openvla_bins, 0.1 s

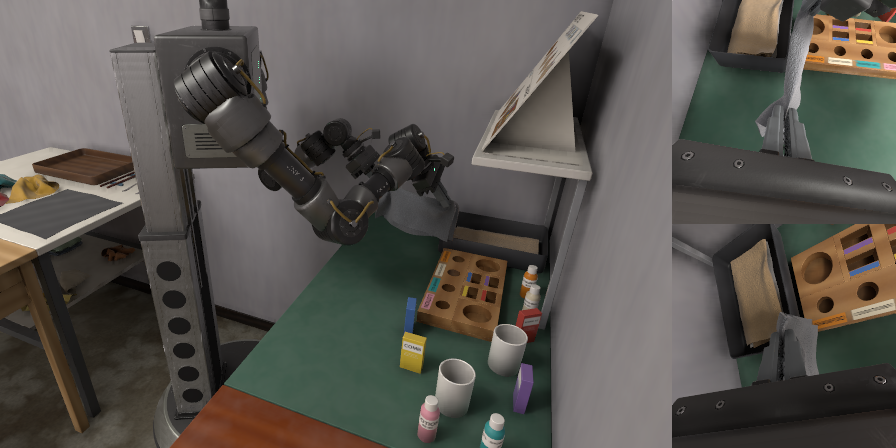R 302 -62 1201, 58 71 41, -39 68 -62, 4. L 142 -110 1284, 66 75 11, -45 51 -73, 4. Base. Camera 668, 1 -89 -45

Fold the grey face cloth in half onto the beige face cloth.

128 128 128 128 128 128 0 128 128 128 128 128 128 0 128 128 128
